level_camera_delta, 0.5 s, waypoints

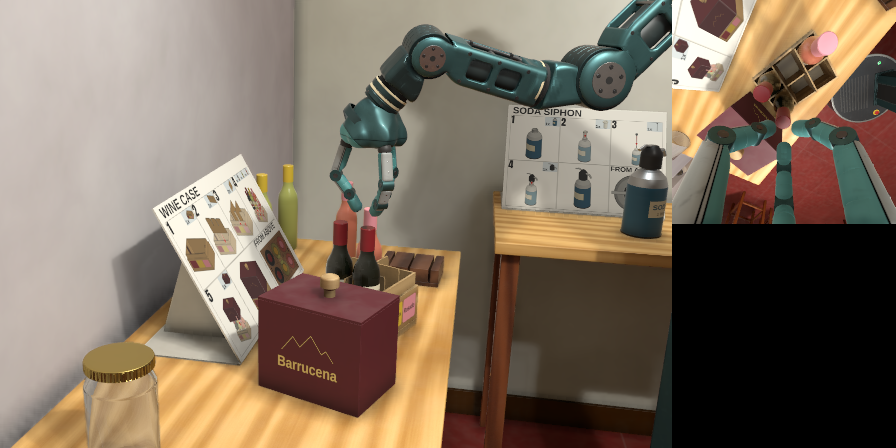R 59 298 1127, -1 100 0, 99 1 -14, 22, tips 0 -20 151, 17 10 151, -17 10 151. Base. Camera 537, 1 28 96, 100 -2 0

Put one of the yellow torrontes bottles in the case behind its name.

R536496504500524499507t500497501i503502501m497502501 B500500500
